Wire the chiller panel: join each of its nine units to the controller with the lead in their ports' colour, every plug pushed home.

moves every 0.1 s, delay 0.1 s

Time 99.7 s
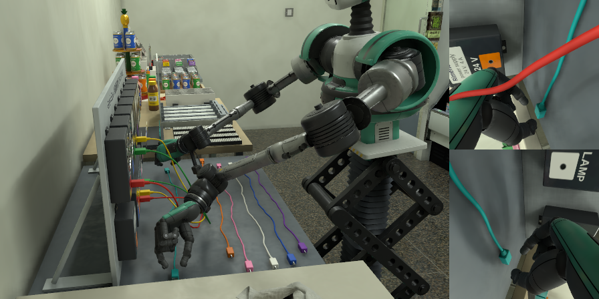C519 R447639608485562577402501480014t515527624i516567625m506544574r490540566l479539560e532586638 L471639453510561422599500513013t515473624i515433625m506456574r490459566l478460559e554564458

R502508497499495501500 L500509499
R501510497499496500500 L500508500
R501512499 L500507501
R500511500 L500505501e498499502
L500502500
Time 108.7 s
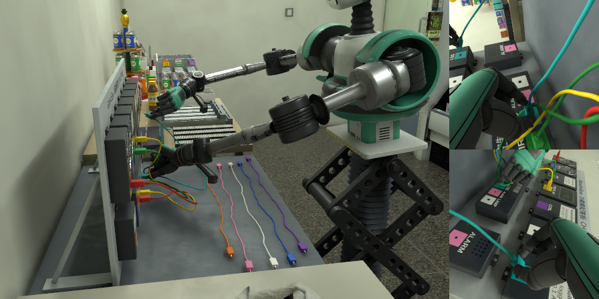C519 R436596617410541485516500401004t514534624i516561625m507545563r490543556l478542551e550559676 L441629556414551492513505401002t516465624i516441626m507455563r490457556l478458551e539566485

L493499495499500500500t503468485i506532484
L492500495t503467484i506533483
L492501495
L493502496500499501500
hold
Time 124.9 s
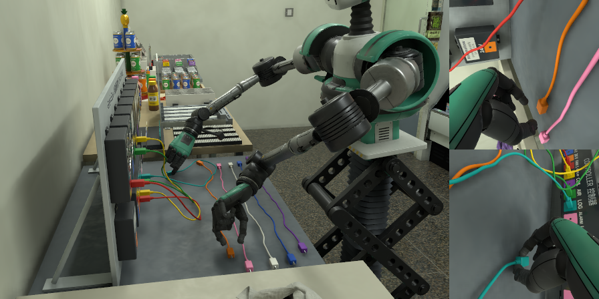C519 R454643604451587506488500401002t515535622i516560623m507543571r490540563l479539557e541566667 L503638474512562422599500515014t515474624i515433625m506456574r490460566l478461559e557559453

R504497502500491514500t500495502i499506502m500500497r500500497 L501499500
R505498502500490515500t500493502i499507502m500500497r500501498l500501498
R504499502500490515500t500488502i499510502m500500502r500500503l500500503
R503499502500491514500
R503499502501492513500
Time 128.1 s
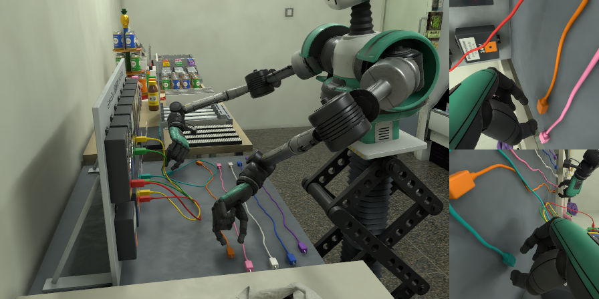C519 R450640605452577458565500424016t515525624i515569625m506543574r491540566l479539559e533575652 L503637474512562422599500515014t515474624i515433625m506456574r490460566l478461559e557559453

R501512499
R500514499
R500511499
R500507500
hold
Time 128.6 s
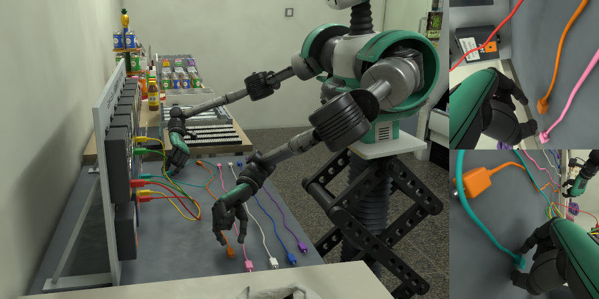C519 R450645605452577458565500424016t514525624i515569625m506543574r491540566l479539559e532577649 L503637474512562422599500515014t515474624i515433625m506456574r490460566l478461559e557559453

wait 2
Rt501503500i500497500
Rt501505500i500495500
R500501500
Rt501505500i500494500
Rt501504500i501494500
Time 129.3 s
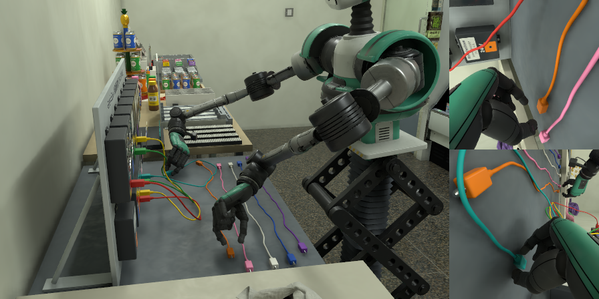C519 R450645605452577458565500424012t514528624i515567626m506543574r491540566l479539559e532577649 L503637474512562422599500515014t515474624i515433625m506456574r490460566l478461559e557559453

Rt501504500i501494500
Rt501504500i501492500
Rt500504500i501492499
Rt500501500i501494499
R500502501501501500500t501508497i502489496l500500499
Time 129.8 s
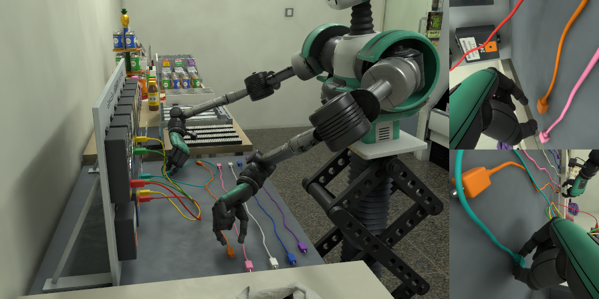C519 R451645605452577458565500424005t515533625i515561627m506543574r491540566l479539559e532577649 L503637474512562422599500515014t515474624i515433625m506456574r490460566l478461559e557559453

Rt502515495i503483494m500500497r500500497l500500497
Rt502521492i504478491
Rm500500497r500500497l501500497
Rm500500497r500500497l501501498
Rm500500497l501501498
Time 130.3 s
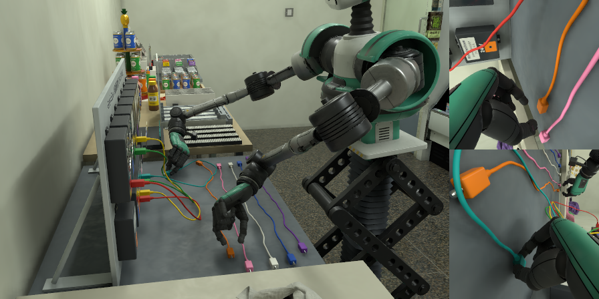C519 R450645605451577459565500424002t515534624i516560626m506543571r491540563l479539556e532577649 L503637474512562422599500515014t515474624i515433625m506456574r490460566l478461559e557559453

Rm500500497r500500497l500500498
Rm500500497r499500497l500500498
hold
Rm500500497r500501498l500501498
R501499501
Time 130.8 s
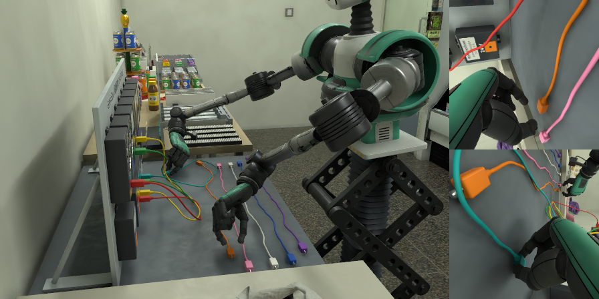C519 R450645605451577459565500424002t515534624i515560626m506544566r490540558l479540553e532577649 L503637474512562422599500515014t515474624i515433625m506456574r490460566l478461559e557559453

R503487502
R505473502500501501500t502516495i503481493m500501498r499501499l500501499
R506462505499505503500t501510497i502487496
R507459507498510504500t501509497i502488496m500501498r499501499
R505462509497513506500t501512496i502486495r500502499
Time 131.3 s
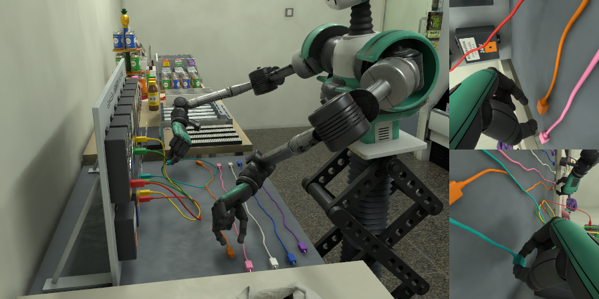C519 R452633607447575461561502420004t515534624i515560626m506545563r490541557l478541551e537574658 L503637474512562422599500515014t515474624i515433625m506456574r490460566l478461559e557559453

R503468509496514507500t502514496i503484495
R502470509496515507500t502516495i503483494
R502471509496515507500t502514496i503485495
R502471509496515508500t502512496i502487495
R500471509497515508500t501509498i501490497
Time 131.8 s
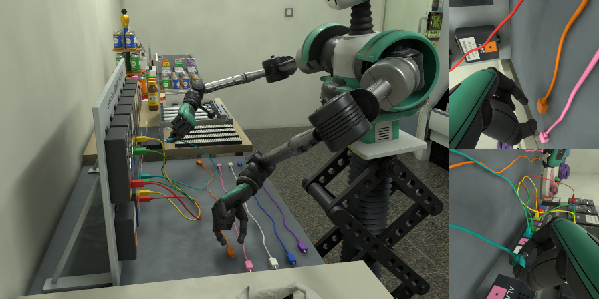C519 R452616612429565474537503407004t515534624i516559626m506545562r490543556l478542551e550565674 L503637474512562422599500515014t515474624i515433625m506456574r490460566l478461559e557559453

R493470509497515507500
R485470508497514507500
R475473506497511506500
R468478504498509505500
R469485502499506503500
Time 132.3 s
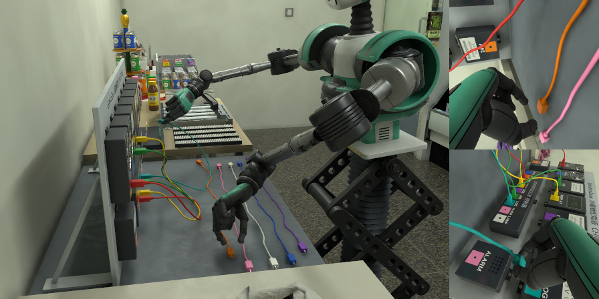C519 R444600617417555490513501401004t515533624i516560626m506545562r490543556l478542551e555559679 L503637474512562422599500515014t515474624i515433625m506456574r490460566l478461559e557559453

R476490500499503502500t501511497i502488496
R487494500t501509497i502489496
hold
Ri501490497
Rt501510497
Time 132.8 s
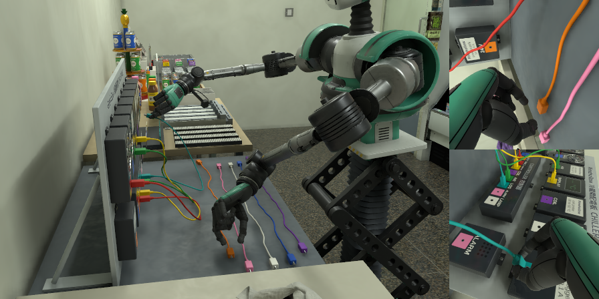C519 R436596617415552493508500400004t515533624i516559626m506545562r490543556l478542551e550561675 L503637474512562422599500515014t515474624i515433625m506456574r490460566l478461559e557559453

R500500499500501500500
R496497498498502499500
R493494497496502498500
R493495497496501499500t500509498
R494497498m500500501
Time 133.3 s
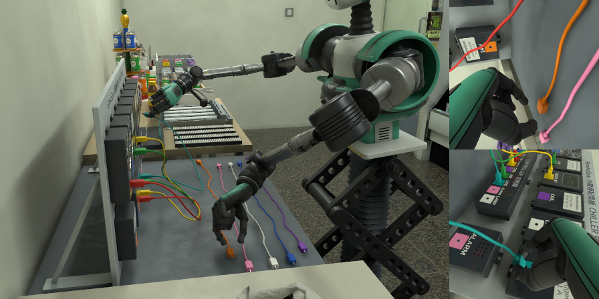C519 R434595616416554493506496400004t516533624i515560626m506545562r490543556l478542551e548561674 L503637474512562422599500515014t515474624i515433625m506456574r490460566l478461559e557559453

R495498500t500508498i501491497
R496498500
R497497500
R497495500t501510497i502490497
R497494500t500511496i502489496
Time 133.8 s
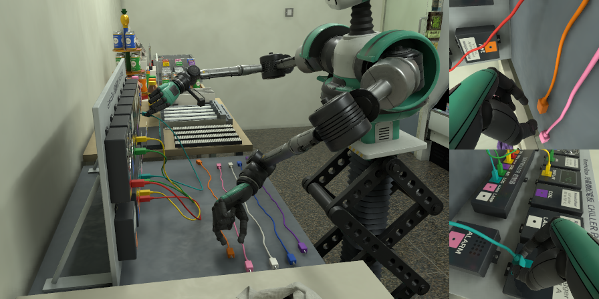C519 R432594616416553492506495400004t516533624i516559626m507545563r490543556l478542551e547562673 L503637474512562422599500515014t515474624i515433625m506456574r490460566l478461559e557559453

R496494500t500513496i502487496
Rt499514495i502485495
Rt500516495i502484494
R498499501t500517494i503482493
hold
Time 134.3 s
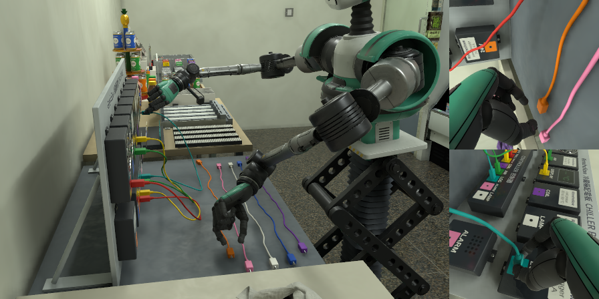C519 R431592616416553492506495400003t516534624i516559626m507545563r490543556l478542551e546562673 L503637474512562422599500515014t515474624i515433625m506456574r490460566l478461559e557559453

hold
hold
hold
hold
R496500501503500500500t502521493i504479492
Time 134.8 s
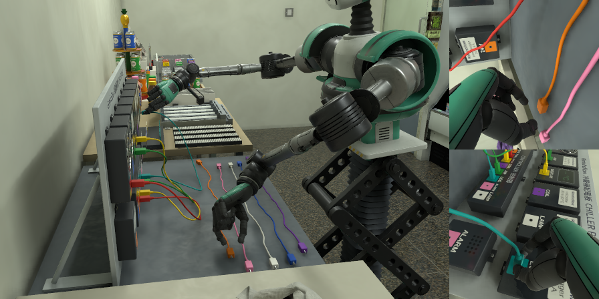C519 R431592616416553492506495400003t515534624i516559626m507545563r490543556l478542551e546562673 L503637474512562422599500515014t515474624i515433625m506456574r490460566l478461559e557559453

R495500502505500501500t503529487i506471486
R494500501504500501500t503530487i504470485
R493501501
R491500501t505529487
R490501502501500501500
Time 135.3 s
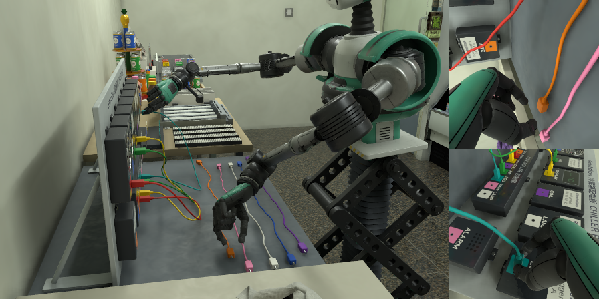C519 R431592616416554494507500400002t514535624i516559626m506545563r490543556l478542551e545561672 L504637474512562422599500515014t515474624i515433625m506456574r490460566l478461559e557559453

R491502502
R492503503
R492503503
hold
R492499502
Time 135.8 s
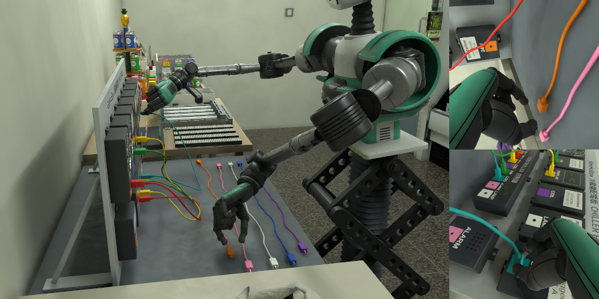C519 R430593615416553494508501400002t516535624i516559626m506545563r490543556l478542551e544562671 L504637474512562422599500515014t515474624i515433625m506456574r490460566l478461559e557559453

R492497502
hold
hold
R492501503
R492502503
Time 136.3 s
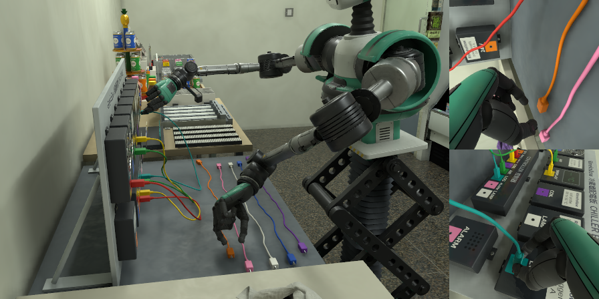C519 R430592615416554494508501400002t517535624i516559626m506545563r490543556l478542551e544561671 L504637474512562422599500515014t515474624i515433625m506456574r490460566l478461559e557559453

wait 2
Rt501528487m500500499
hold
R491502502t502532485i507465482
R490503502t502533484i507465481
R490503502i507464480
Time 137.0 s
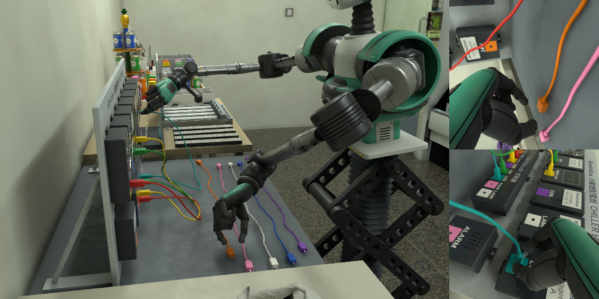C519 R430592615416553494508501400002t517535624i516559626m507545562r490543556l478542551e544562671 L504637474512562422599500515014t515474624i515433625m506456574r490460566l478461559e557559453

R490505502
hold
hold
R490501502
R490498502
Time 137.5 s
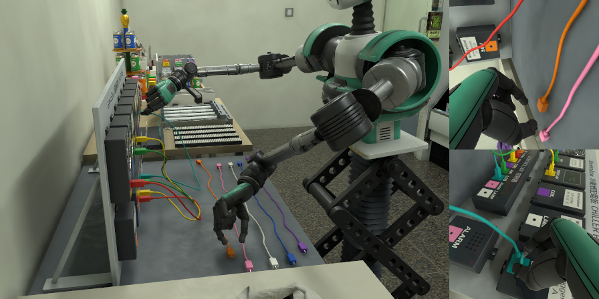C519 R430592615416553494508501400002t517535624i516559626m507545562r490543556l478542551e544562671 L504637474512562422599500515014t515474624i515433625m506456574r490460566l478461559e557559453

R490498502
hold
R492502502
R492505502
R492505502
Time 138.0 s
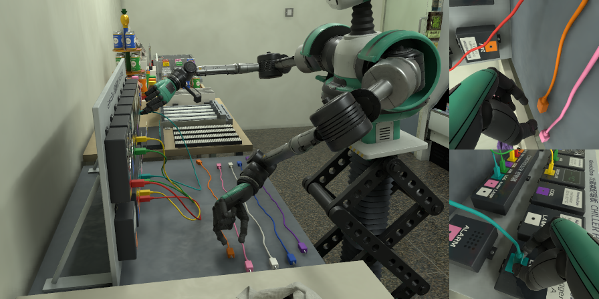C519 R429592615416554494508501400002t517535624i516559626m507545562r490543556l478542551e543562671 L504637474512562422599500515014t515474624i515433625m506456574r490460566l478461559e557559453

hold
R491502502
R492499502
R492498502
hold
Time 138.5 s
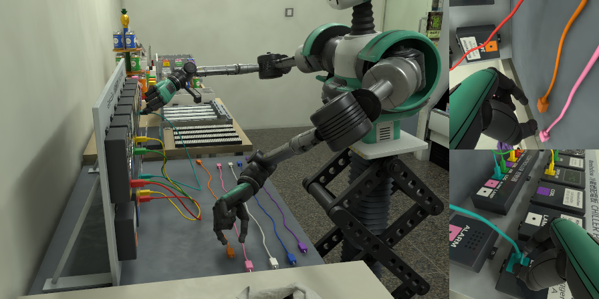C519 R429592615416553494508501400002t517535624i516559626m507545562r490543556l478542551e543562670 L504637474512562422599500515014t515474624i515433625m506456574r490460566l478461559e557559453

R492501502
R492503502
hold
hold
hold
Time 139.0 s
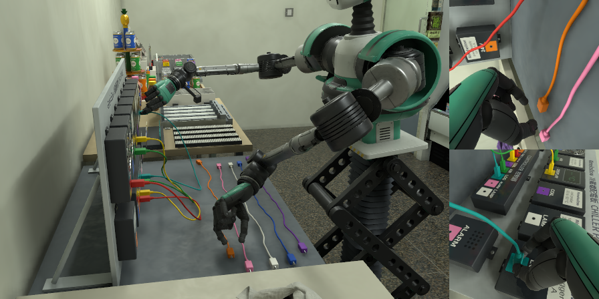C519 R429592615416553494508501400002t517535624i516559626m507545562r490543556l478542551e543562670 L504637474512562422599500515014t515474624i515433625m506456574r490460566l478461559e557559453

R491502502
R490502502501501500500
hold
hold
R495502502t502526489i505472487
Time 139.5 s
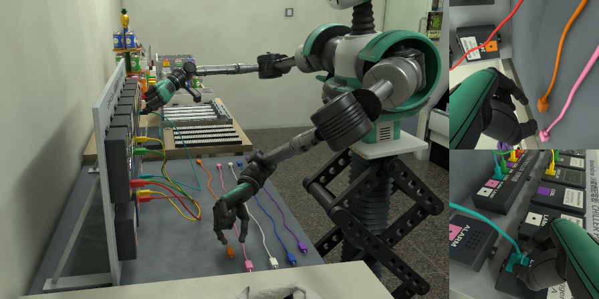C519 R429592615416554494508502400002t517535624i516559626m507545562r490543556l478542551e543562670 L504637474512562422599500515014t515474624i515433625m506456574r490460566l478461559e557559453

R499502501t500509497i501490497
R499501501t500499500i501500500
R500501501i501501500
R501500501t500499500i500502500
R503498501t500498500i499502500
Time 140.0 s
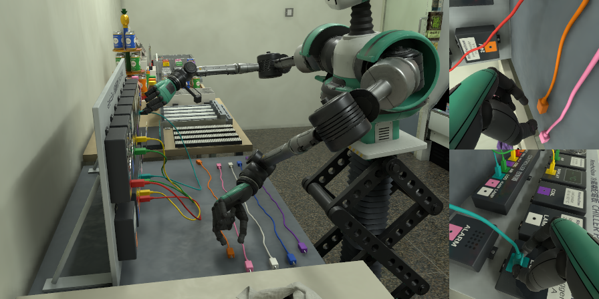C519 R429592615416553495507502400005t517533624i516561626m507545562r490543556l478542551e544561671 L503637474512562422599500515014t515474624i515433625m506456574r490460566l478461559e557559453

R507491502t500495500i499505499m500500502r500499501l500499501
R515486503t499494500i499506499r500499502l501498503
R529489506500499501500t499496500i499504499m500500505r500498506l501498505
R542498509500498501500i500501500m500499508r500499504
R549504510i500499500m500499507r500497504
